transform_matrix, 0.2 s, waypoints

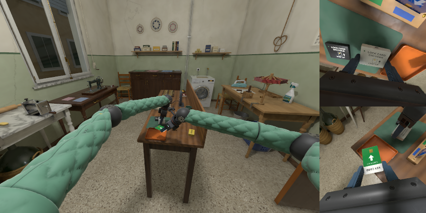R 830 67 914, 36 55 -75, 84 -54 0, 53. L 1037 122 855, -4 26 -97, -99 -14 0, 70. Camera 159 11 1381, 91 12 -40, 13 -99 0
right matrix: 0.409 0.839 0.360 0.830 0.632 -0.545 0.551 0.067 0.658 0.002 -0.753 0.914; gripper: 0.053
left matrix: 0.134 -0.990 -0.036 1.037 -0.956 -0.139 0.259 0.122 -0.262 0.000 -0.965 0.855; gripper: 0.070

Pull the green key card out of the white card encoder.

right matrix: 0.391 0.855 0.342 0.831 0.646 -0.519 0.559 0.068 0.656 0.002 -0.755 0.913; gripper: 0.047
left matrix: 0.025 -1.000 -0.009 1.043 -0.965 -0.027 0.263 0.122 -0.263 0.002 -0.965 0.839; gripper: 0.061
